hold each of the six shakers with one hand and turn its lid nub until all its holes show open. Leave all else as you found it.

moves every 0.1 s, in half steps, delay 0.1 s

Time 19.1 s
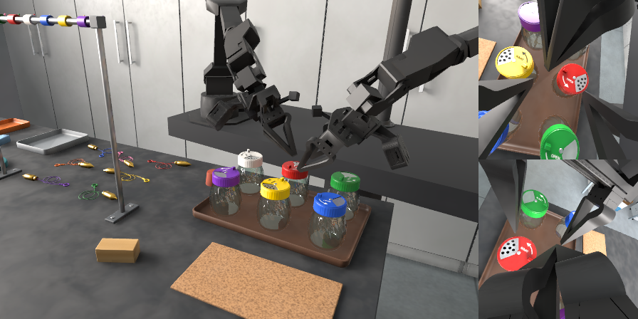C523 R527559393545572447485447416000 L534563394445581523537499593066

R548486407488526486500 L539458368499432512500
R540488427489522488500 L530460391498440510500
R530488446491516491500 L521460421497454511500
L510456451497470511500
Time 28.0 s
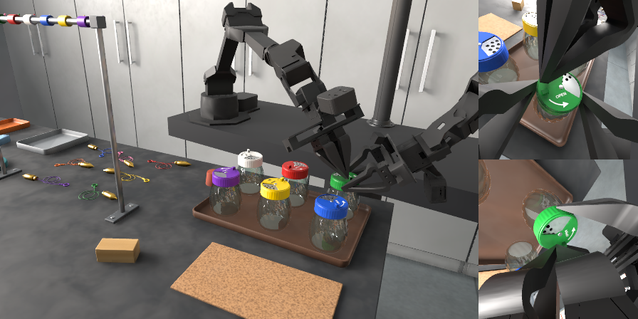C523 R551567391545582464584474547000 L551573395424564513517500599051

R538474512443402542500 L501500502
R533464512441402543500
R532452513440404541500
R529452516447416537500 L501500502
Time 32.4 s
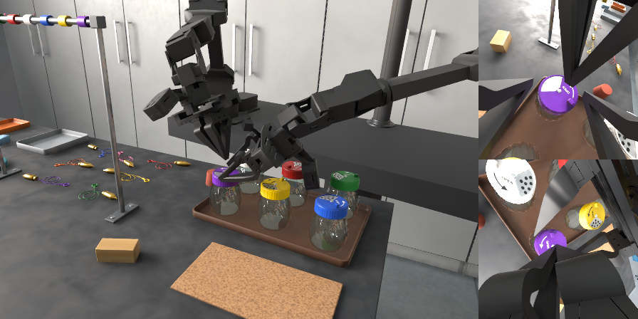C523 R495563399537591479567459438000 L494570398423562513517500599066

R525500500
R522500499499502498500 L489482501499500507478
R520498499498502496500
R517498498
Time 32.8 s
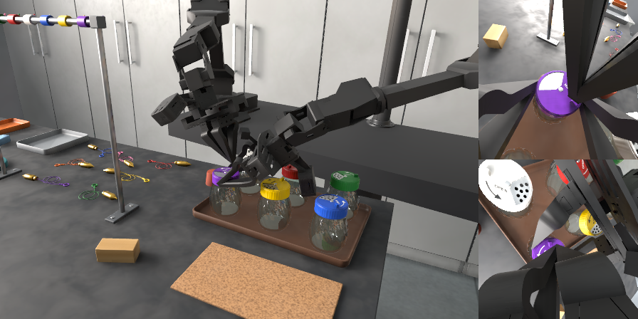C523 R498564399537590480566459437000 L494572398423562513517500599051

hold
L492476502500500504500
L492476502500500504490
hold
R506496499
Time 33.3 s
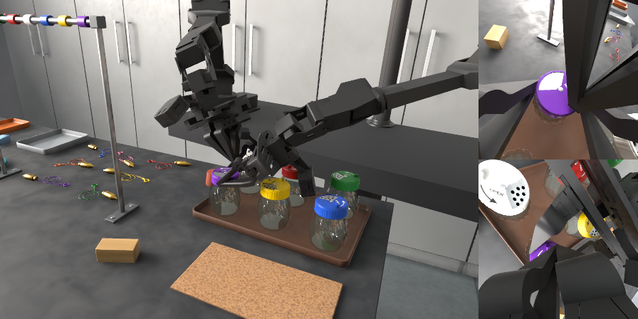C523 R499565399538590479565458437000 L493572398423562513517500599051

R508506498498500501500
R510516497
R508526498
R503524501496494502500 L494476501
R489496506482468509500 L495476498
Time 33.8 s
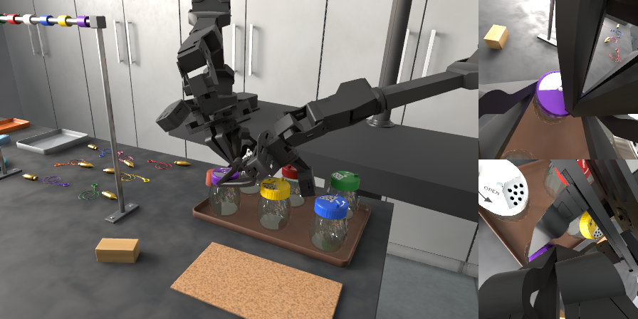C523 R500568399537590479565458437000 L493572398423562513517500599051

R477470512466438518500 L494476497
R467464515455416522500 L495476498
R462462513449408523500 L494476501
R458462506443406521500 L493476504
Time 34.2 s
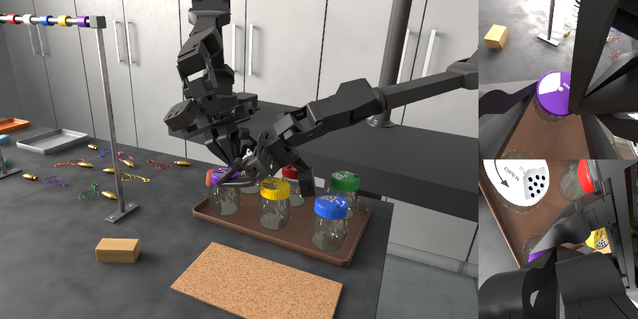C523 R499568401538590479585457471000 L493572398423562513517499599051

R455464501441404522500 L494476506
R454478495441396525500 L492476506500500504500
R456492489442392526500 L493476508
R462496484444396527500 L492476515
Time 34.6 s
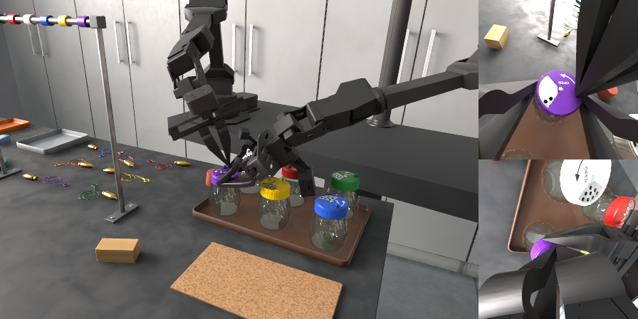C523 R495567402542587476588468535000 L493572397423562513516499599051

R475498482452408525500 L492476515498504505500
R483498484469438519500
R489498488483468511500
hold
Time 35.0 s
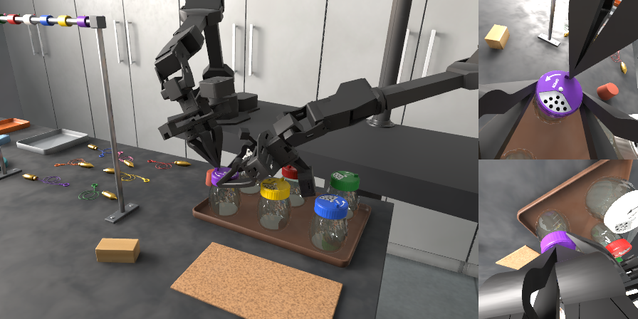C523 R491567400543587475563491578000 L493572398423562513516500599051

hold
R495454491492500502500 L490472510499502507500
R497414490489502501500 L488468507499500507515
R494392492487502500500 L488466504
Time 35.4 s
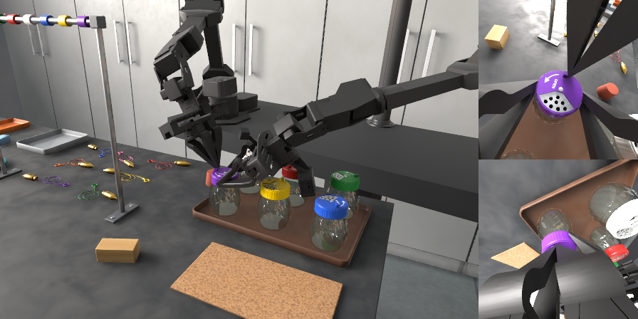C523 R491567400543587476561492579000 L493572398423562513517500599053

R489380497 L489464501
R486378499 L490454498500500509500
R483388502 L488436499498500510500
R486406508488500502500 L489410497499500512500
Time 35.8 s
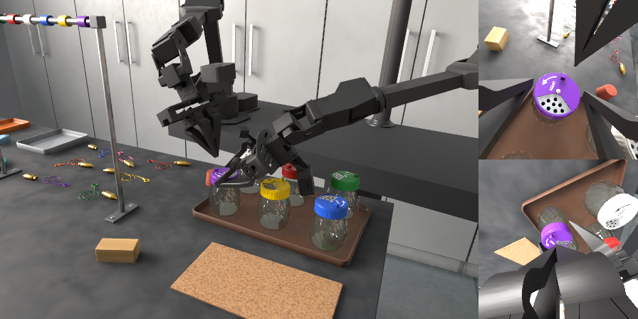C523 R490559401543587475561492579000 L493571398422562513517500599066

R490422515489500501500 L491382496499500514500
R495434525 L496354497
R497444538491502500540 L505324497
R501442549489502501540 L528316497
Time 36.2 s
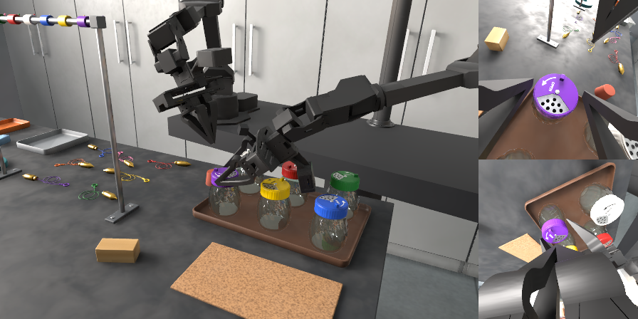C523 R489555404543587476561492579000 L493568398423563513517500599066

R503436557489502501540 L553328497499498514500
R507426560489502501532 L577354495
R509424559 L586370495
R509426547491500500500 L578382497499498512500
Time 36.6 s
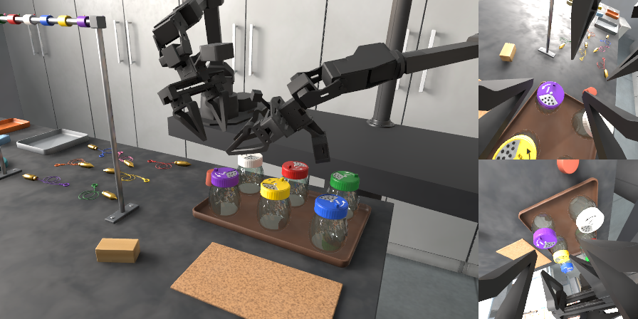C523 R490553413543587476561492579066 L501553398423562513517500599066

R507432535 L560394498
R507442521 L538410498
hold
L510432497
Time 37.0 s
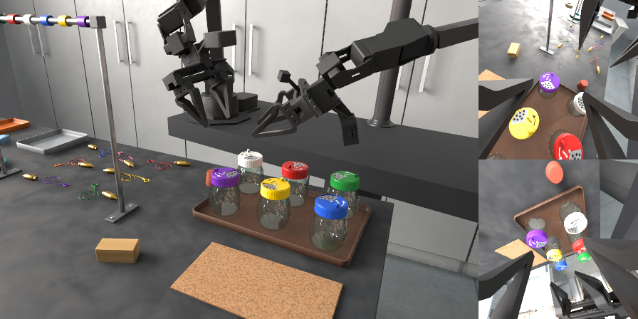C523 R491549418543587476561492579066 L510546399423562513516500599066

hold
hold
hold
hold
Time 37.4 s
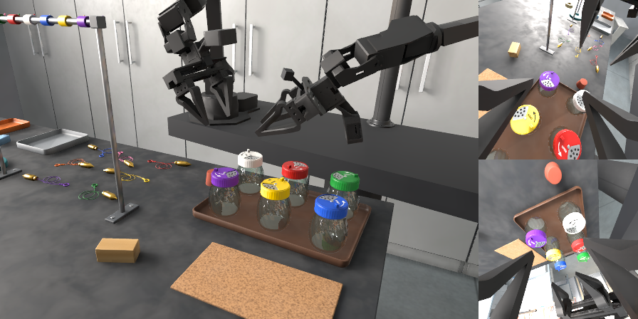C523 R491548418543587476561492579066 L511546399423562513516500599066

hold
hold
hold
hold
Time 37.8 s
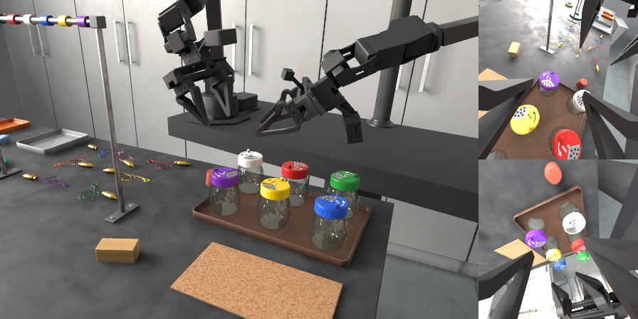C523 R491548418543587476561492579066 L511546399423562513516500599066

hold
hold
hold
hold
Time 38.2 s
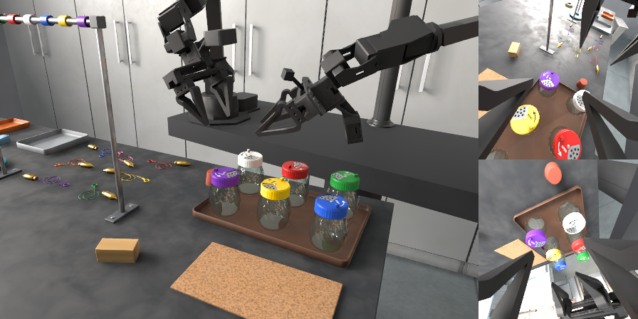C523 R491548418543587476561492579066 L511546399423562513516500599066

done
